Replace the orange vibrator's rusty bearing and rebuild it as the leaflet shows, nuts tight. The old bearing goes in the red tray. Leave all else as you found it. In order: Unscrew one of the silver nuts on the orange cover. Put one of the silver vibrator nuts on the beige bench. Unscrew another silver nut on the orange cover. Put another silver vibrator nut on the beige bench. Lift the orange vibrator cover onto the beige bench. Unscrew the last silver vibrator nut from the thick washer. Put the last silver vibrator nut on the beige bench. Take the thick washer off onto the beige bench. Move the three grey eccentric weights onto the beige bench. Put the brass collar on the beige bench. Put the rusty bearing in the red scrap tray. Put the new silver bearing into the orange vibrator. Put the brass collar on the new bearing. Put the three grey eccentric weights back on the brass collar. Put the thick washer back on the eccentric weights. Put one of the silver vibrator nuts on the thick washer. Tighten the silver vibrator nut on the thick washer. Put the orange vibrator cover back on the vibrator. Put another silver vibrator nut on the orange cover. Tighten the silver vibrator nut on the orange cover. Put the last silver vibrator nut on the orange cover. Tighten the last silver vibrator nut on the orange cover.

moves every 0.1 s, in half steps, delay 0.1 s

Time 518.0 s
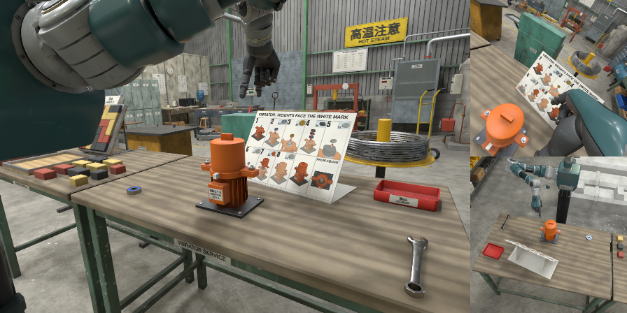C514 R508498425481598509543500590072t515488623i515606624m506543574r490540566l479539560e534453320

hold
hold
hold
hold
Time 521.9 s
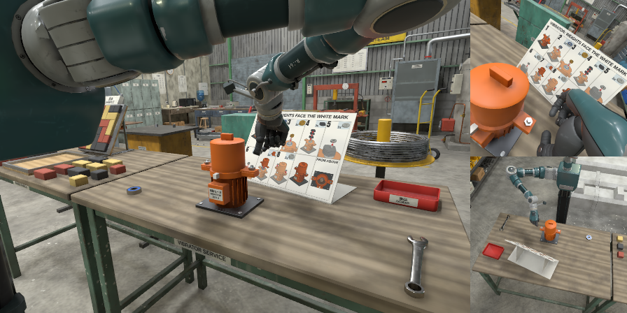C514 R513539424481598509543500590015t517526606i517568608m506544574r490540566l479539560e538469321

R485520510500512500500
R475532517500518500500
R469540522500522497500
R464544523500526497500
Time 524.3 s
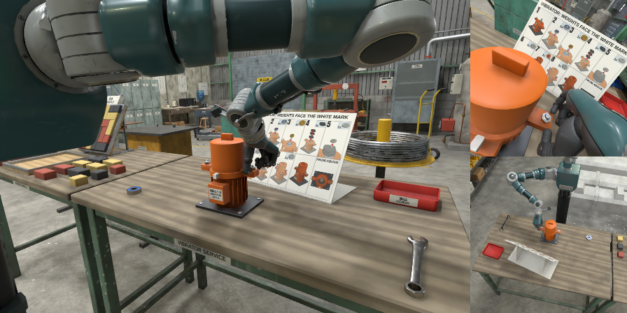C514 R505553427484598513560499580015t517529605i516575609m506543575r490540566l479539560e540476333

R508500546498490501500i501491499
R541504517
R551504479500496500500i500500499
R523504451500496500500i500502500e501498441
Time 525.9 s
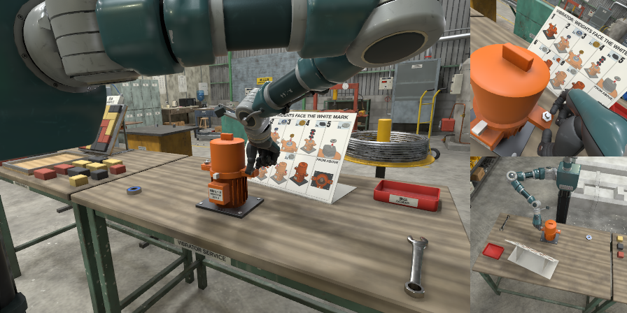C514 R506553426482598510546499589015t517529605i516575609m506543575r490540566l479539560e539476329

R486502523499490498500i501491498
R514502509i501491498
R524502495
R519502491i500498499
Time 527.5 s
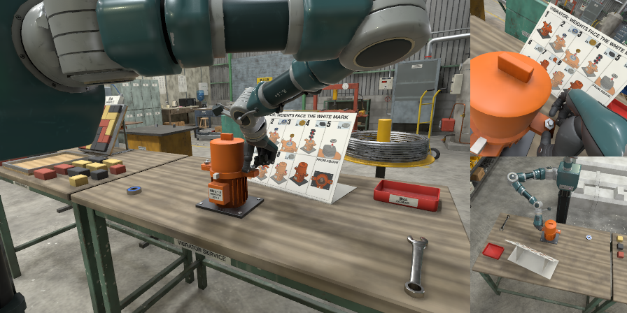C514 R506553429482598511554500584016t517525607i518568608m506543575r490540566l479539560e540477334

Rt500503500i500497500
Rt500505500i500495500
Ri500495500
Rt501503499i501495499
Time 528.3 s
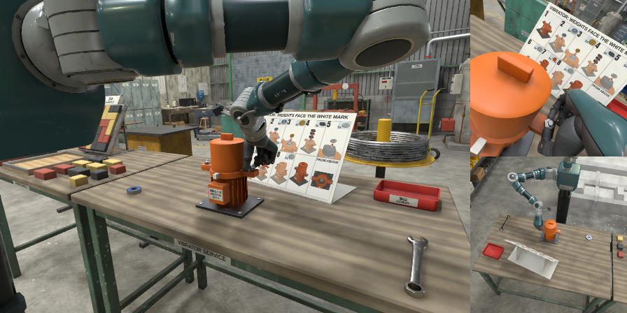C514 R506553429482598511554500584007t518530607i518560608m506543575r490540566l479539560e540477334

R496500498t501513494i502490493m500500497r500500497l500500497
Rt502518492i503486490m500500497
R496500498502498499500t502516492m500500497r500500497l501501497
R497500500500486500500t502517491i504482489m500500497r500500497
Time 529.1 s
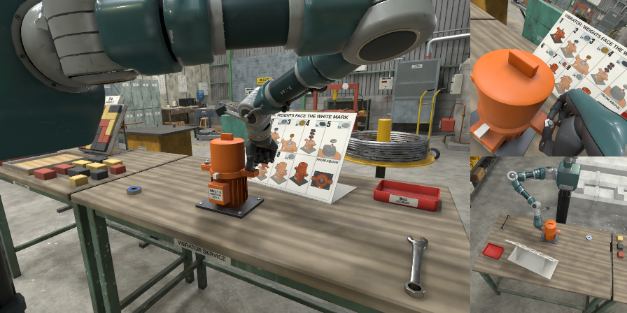C514 R506552429481598507536501593005t517532606i518560608m506544568r490540560l479540554e539475332

R497502500500462500500e499492498
R497502500502462499500m500500497l500501498
R497502500502464499500m500501498r499501499e500496500
R497502500500464500500e500502506
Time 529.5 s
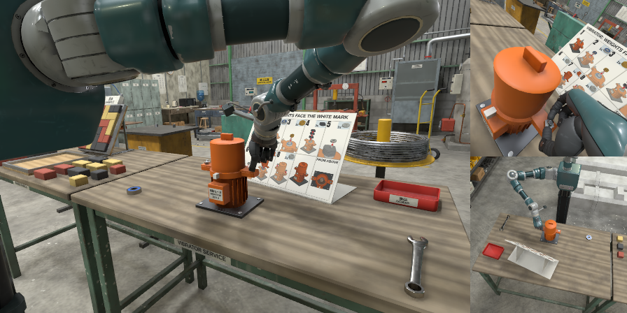C514 R506552429479598502509500600005t517532606i518560608m506544564r491541557l479541552e539472332

R497502500500466500500t502513494i503486492r500501499
R497502500500478500500t500505498i501495498r501500500
Rt500499500i500501500m500499501
Rt500498500r500499501
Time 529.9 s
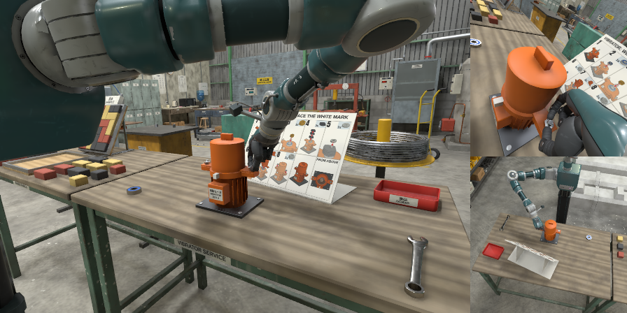C514 R506552429479598498490500599005t517532606i519560608m506544564r491542557l478541551e539472333

R496500501t500497501i499502500
Rt500497501i499502500
Rt500495500i499507499m500500501r500500501l500499501
Rt499493500m500500505r500500504
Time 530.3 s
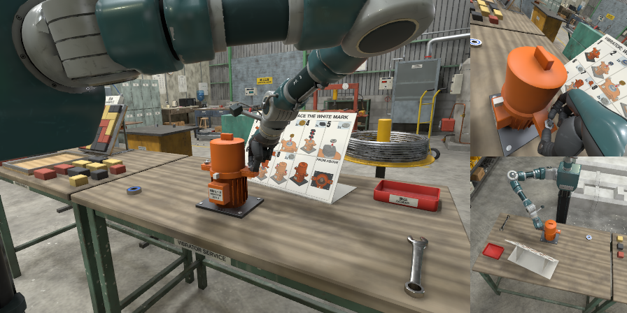C514 R506553429479598498490500599009t517529607i518563608m506544564r491541558l478541551e539472333

Rt499495499m500500506l500498505
Rt500500499m500500506l500500504
Rm500500505r499500502l500499503
R496500498502508499500r499500502l500500502
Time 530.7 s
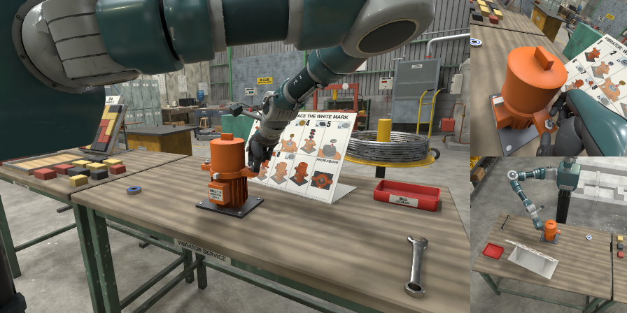C514 R506553429479598498490500599017t517524606i517568608m506543571r491541561l478540556e539472333

R494500500502516499500t500501500r500500502
R490498501500524500500r500500502l501500502
R489498502500530500500r500500502
R489500502500534500500r500500502
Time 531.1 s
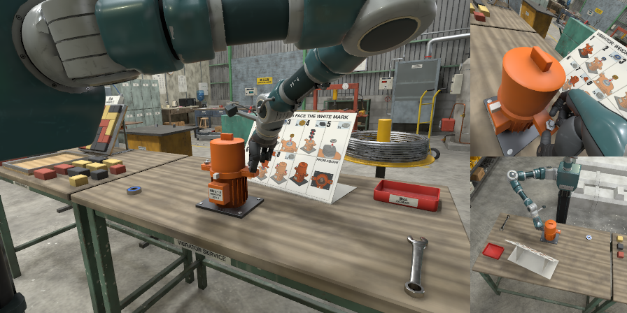C514 R505553429479598501503500600015t517525606i517568608m506543574r490541564l479539558e539472333

R489500502500536500500l500500501
R489498502500536500500
R489498502500536500500
R491500502500530500500m500500501
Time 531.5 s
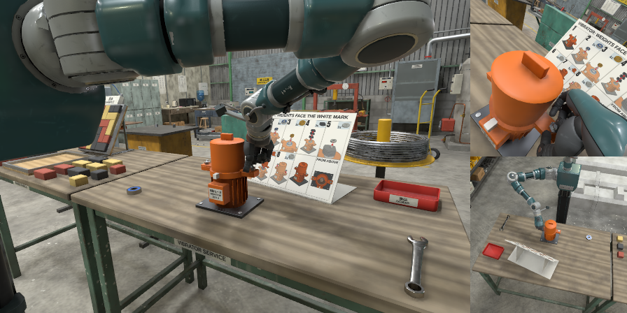C514 R504553430480598506529500596015t517526606i517568608m506543574r490541566l478539559e539476333

R493500504500520500500
R499498514500510500500e499498517
R510498520e499490520
R532498506
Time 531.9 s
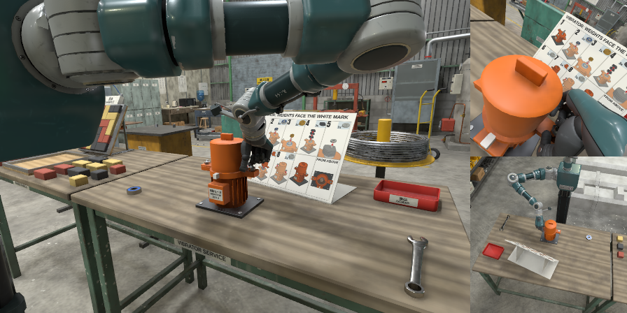C514 R504552432481598509541500591015t517526606i517568608m506543575r490541566l478539559e540478335

R545500482
R531500457
R504502446t494503499
R465502472500500500500t495502499
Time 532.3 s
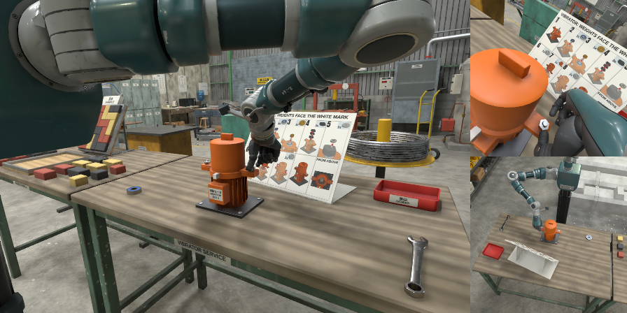C514 R509552427481598509541500591016t519525607i517568608m506543575r490541566l478539559e539476330

R444500509t499501500
R460498543
R495500552i501496499
R535498525
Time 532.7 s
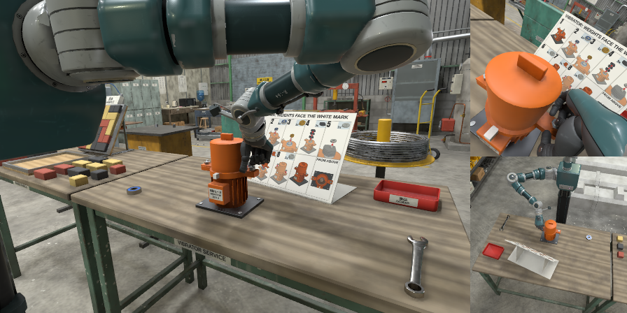C514 R503553431481598508541500591015t517526606i517569608m506543575r490541566l478539559e540478333

R550498488e499488466
R531498454e498492449
R504500446
R461500473t497503499
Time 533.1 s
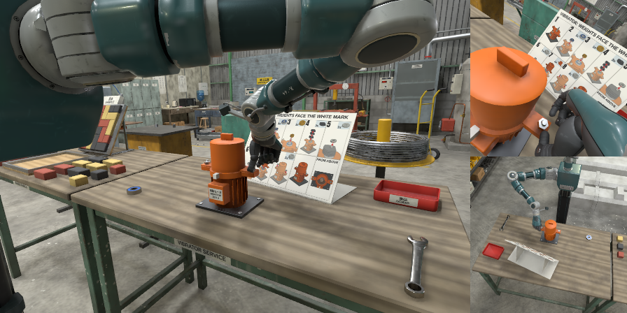C514 R509552427481598509541500591016t518525607i517568607m506543575r490541566l478539559e539476330

R443498510t500500499
R462498544t500499500i500499500
R495500552t501499500i501496499
R535498525
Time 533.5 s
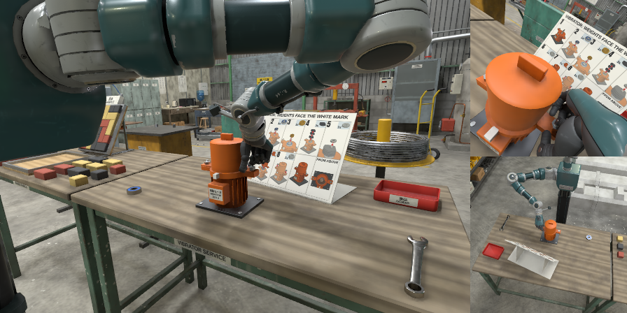C514 R503552431481598508541500591015t517526606i517569608m506543575r490541566l478539559e540477333

R552498486
R531498454t498501500
R502502445t495504499
R461502473t496503499e499502490
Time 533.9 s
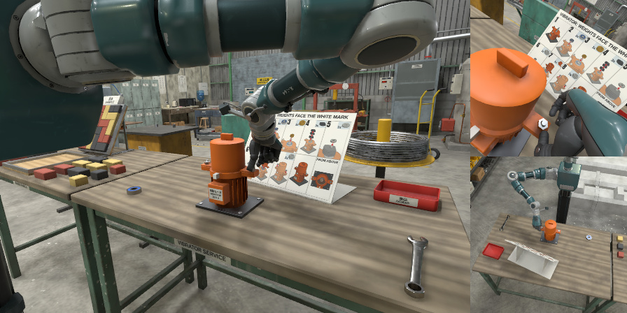C514 R510552427481598509541500591016t519524607i517568608m506543575r490541566l478539559e539477330

R442498513t499501500
R462498544i500499500
R495500552
R537498524
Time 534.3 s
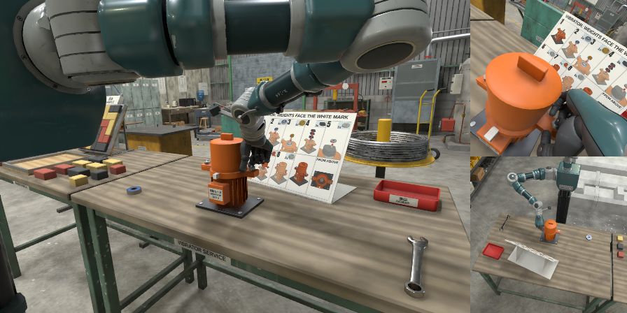C514 R503552431481598508541500591015t517526607i517568608m506543575r490541566l478539559e540477333

R551498485
R531498454
R502500445t494503499
R462502475t496502499e499502493
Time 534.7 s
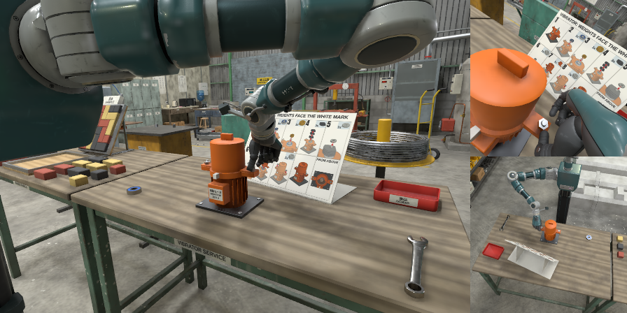C514 R509552427481598509541500591016t518525607i517568608m506543575r490541566l478539559e539477330

R443500510t499501499
R455498531
R483500529
R515498511t500499500
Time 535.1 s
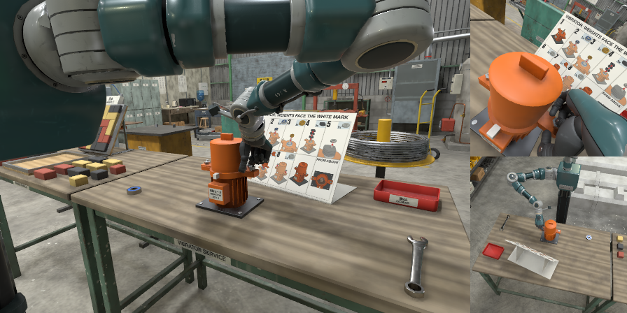C514 R502552429481598508541500591014t517526606i517569608m506543575r490541566l478539559e540477333

R527498492
R519498489
hold
hold
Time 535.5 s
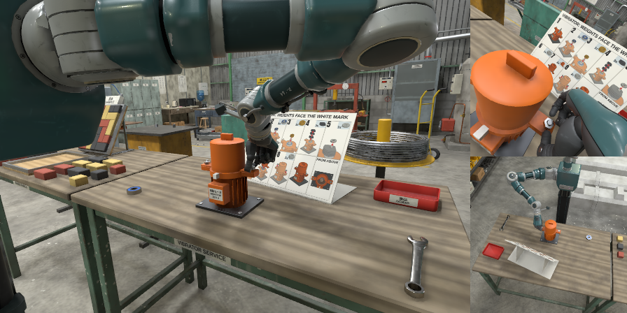C514 R507552428481598509541500591015t517526606i517568608m506543575r490541566l478539559e539477331

hold
R497500500
hold
R499500498
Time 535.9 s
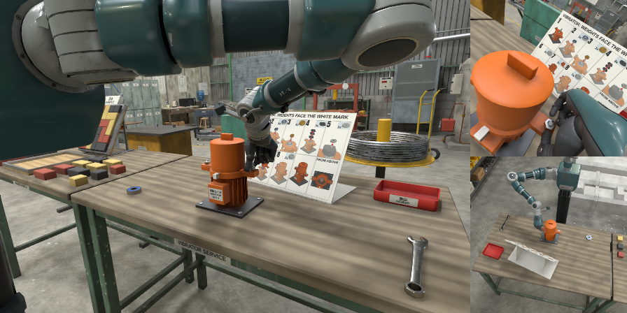C514 R506552429481598509541500591015t517526606i517568608m506543575r490541566l478539559e539477331

R499500498
hold
hold
R490500501
R483500505
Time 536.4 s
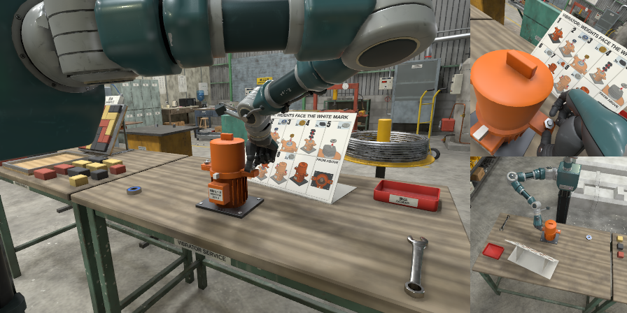C514 R506552429481598509541500591015t517526606i517568608m506543575r490541566l478539559e539477331

R480498507
R481498509500502500500
R493500517
R508500522
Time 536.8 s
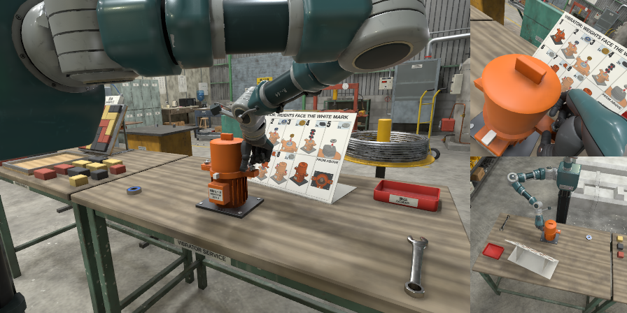C514 R503552431481598509542500591015t517526606i517568608m506543575r490541566l478539559e540477334

R532498506
R545498482
R530498455e498492446
R501500446t495504498
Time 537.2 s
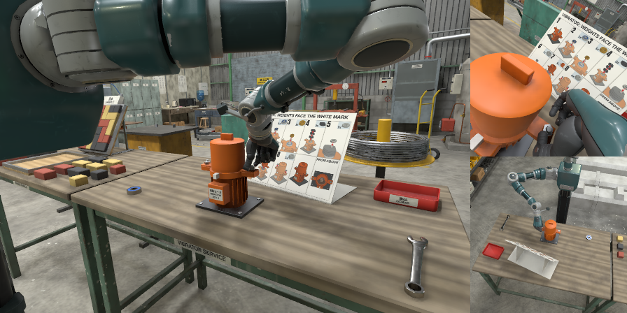C514 R509552430481598508542500591018t521523608i517568608m506543575r490541566l478539559e539477333

R459500475t498502499
R444498512
R465498544
R497500551
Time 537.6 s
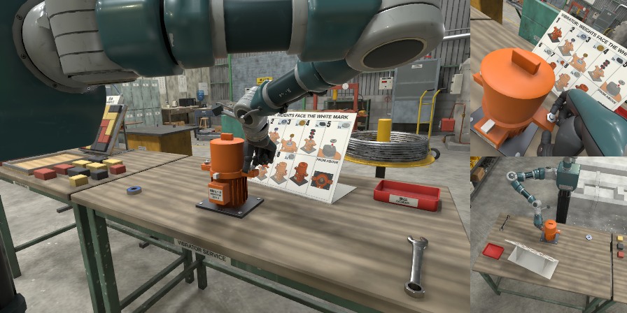C514 R503552427481598509542500591016t517526606i517571608m506543575r490541566l478539559e539477330

R537498524
R551498485
R531498454
R502498448
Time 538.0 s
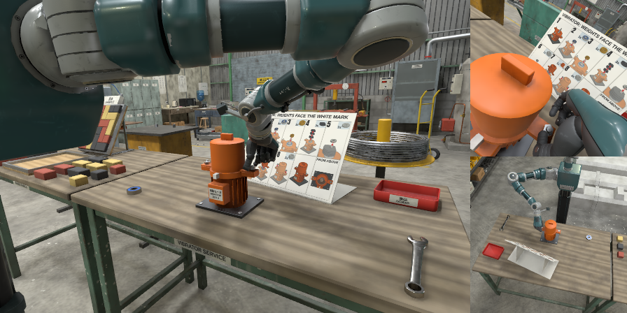C514 R509552430481598508542500591017t521523608i517568608m506543575r490541566l478539559e539477333

R459500475e499500493
R442500513
R462500544
R495500549
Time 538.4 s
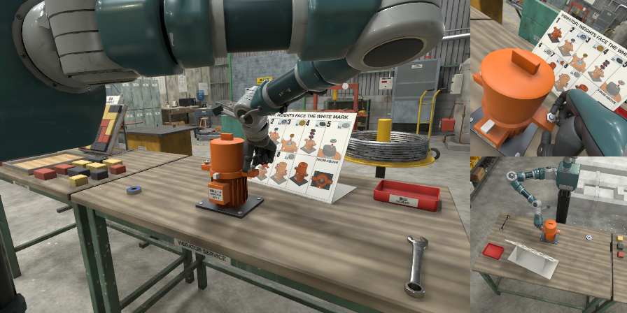C514 R503552427481598509542500591016t517526606i517571608m506543575r490541566l478539559e539477330

R537496524
R552498486
R531498454
R502500448
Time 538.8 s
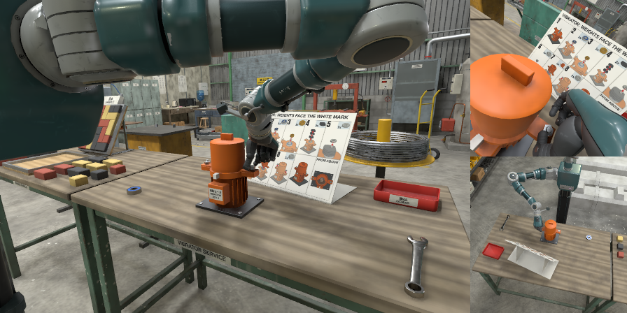C514 R509552430481598508542500591017t521523608i517568608m506543575r490541566l478539559e539476333

R459502475
R442500513e503498534
R465498544
R497498551499498498500
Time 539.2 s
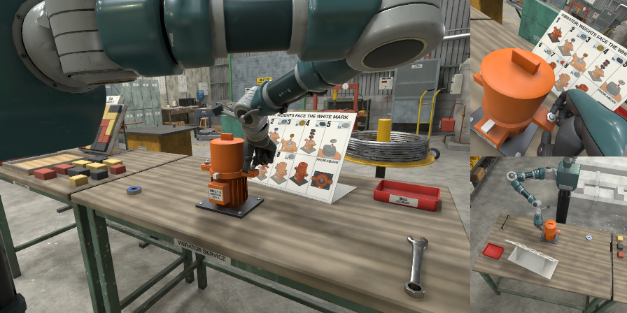C514 R503552427480598509542500591016t517526606i517571608m506543575r490541566l478539559e539477330

R535498522
R551498485
R531498454
R502498448
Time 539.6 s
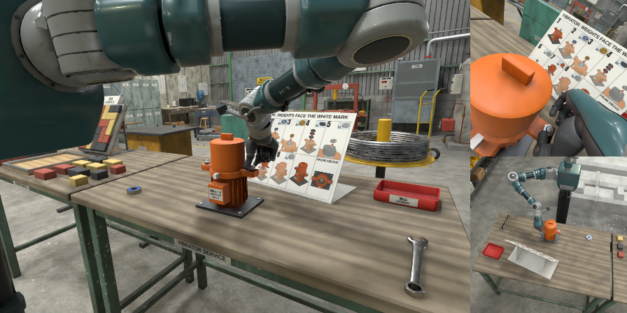C514 R509552430481598508542500591017t520524607i517568608m506543575r490541566l478539559e539476333

R459500475
R442500513
R463500543e502496554
R494500551e501488547
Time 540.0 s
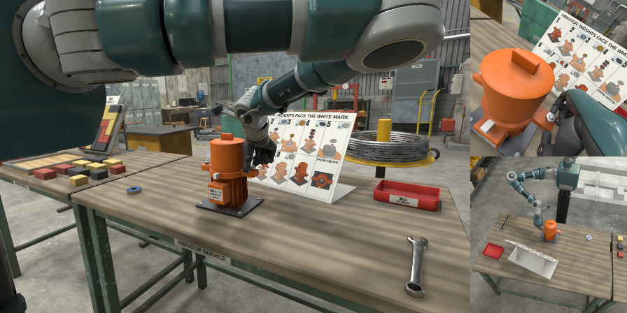C514 R503552427481598509542500591016t517526606i517571608m506543575r490541566l478539559e539477329

R537498524
R552498486
R531498454t499501500
R504500446
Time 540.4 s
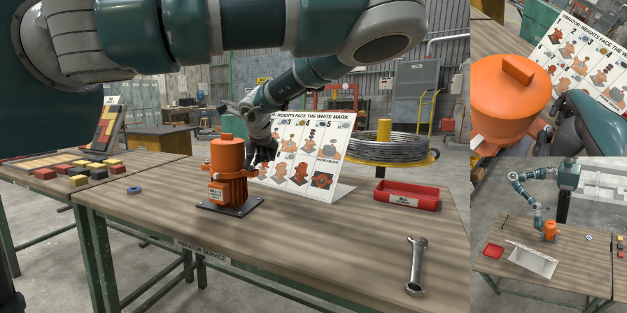C514 R508551430481598508541500591018t522523608i517568608m506543575r490541566l478539559e539476333

R462500475t497502499
R442498513t499500500
R462498544
R494500551
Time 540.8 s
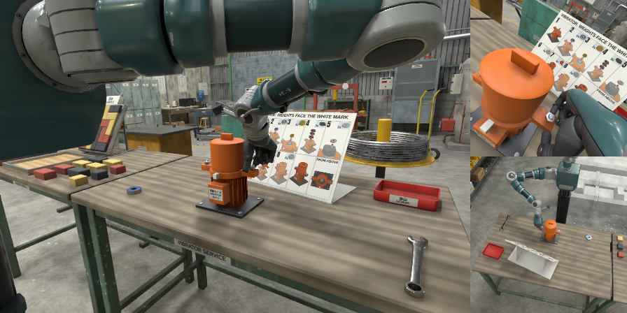C514 R503552427481598509542500591016t517526606i517571608m506543575r490541566l478539559e539477330

R537498524e500488503
R551498485e500490463
R530498455e500498442
R502500445t494503498e498502446
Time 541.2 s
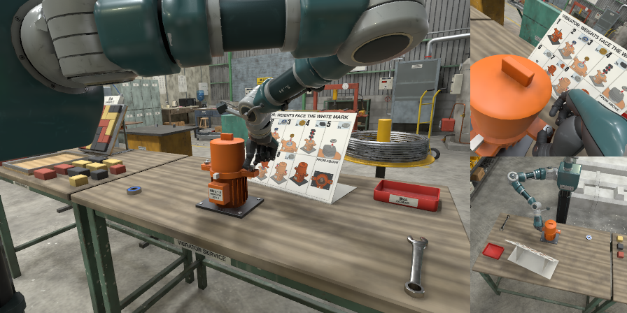C514 R508551430481598508541500591018t522523608i517568608m506543575r490541566l478539559e539476333

R462502475t497502499
R443500510t500501500
R455500531
R480500528
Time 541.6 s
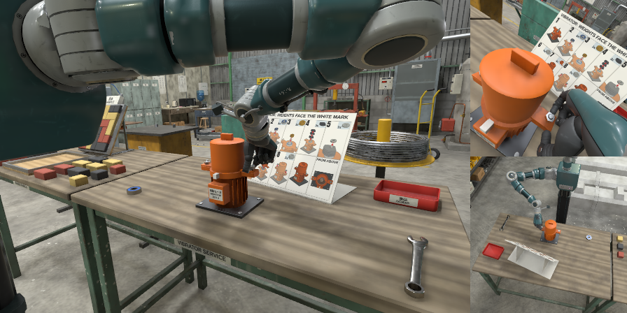C514 R503552427481598509542500591016t517526606i517571609m506543575r490541566l478539559e539476330

R515498511
R526496493
R519498489
hold
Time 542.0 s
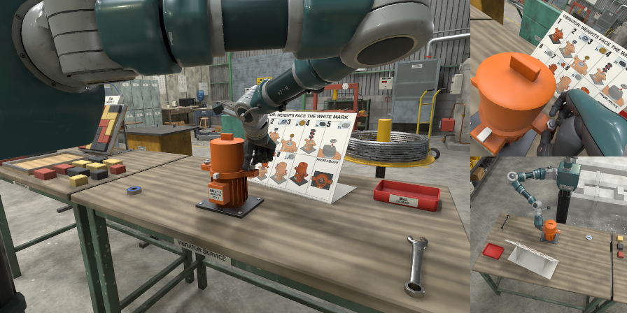C514 R506551429481598509542500591015t517526607i517568608m506543575r490541566l478539559e539476332

R497500503
hold
hold
R496500498500496500500
